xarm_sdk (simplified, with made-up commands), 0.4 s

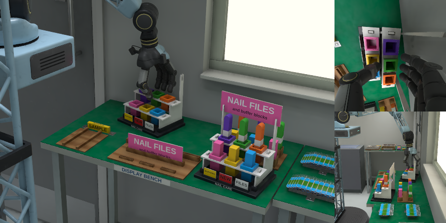R 725 -5 907, 16 -6 -98, 97 -17 17, 50, tips 0 -38 176, 30 35 178, 0 36 178, -30 38 179. Camera -756 -957 1605, 78 48 -41, 53 -85 2
arm.set_servo_cartesian([724.8, -5.4, 907.4, 170.0, 1.9, 79.6])
arm.set_gripper_position(280)
arm.move_thumb(0.0, -37.5, 175.9)
arm.move_index(30.3, 35.4, 177.9)
arm.move_middle(0.0, 36.0, 178.1)
arm.move_ring(-30.3, 38.0, 178.5)

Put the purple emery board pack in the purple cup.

arm.set_servo_cartesian([724.2, -6.4, 940.9, 170.1, 1.9, 79.6])
arm.set_gripper_position(285)
arm.move_thumb(0.0, -37.7, 175.9)
arm.move_index(30.3, 35.6, 177.8)
arm.move_middle(0.0, 36.8, 178.7)
arm.move_ring(-30.3, 36.7, 178.2)
